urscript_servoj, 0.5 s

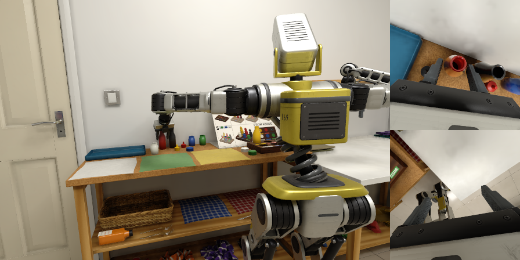R joints 101 94 -72 132 -71 111 -124, 260 -360 192, 0 0 -100, -26 -97 0, 110. L joints 94 71 -102 73 -102 50 -152, 562 553 74, 53 20 -82, 35 -94 0, 53. Torso joints 349. Base. Camera -730 395 301, 99 -3 -15, -4 -100 -4
servoj([1.7581, 1.6414, -1.2562, 2.2957, -1.2328, 1.9452, -2.1651]) # right
rq_move(0) # right
servoj([1.6319, 1.2389, -1.7866, 1.2660, -1.7816, 0.8726, -2.6452]) # left
rq_move(133) # left
set_torso([0.349])
set_base([0.000, 0.000, 0.0000])

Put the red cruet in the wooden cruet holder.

servoj([1.6127, 1.2200, -1.7886, 1.2359, -1.7733, 0.8513, -2.6518]) # left
set_base([0.000, 0.000, -0.0002])
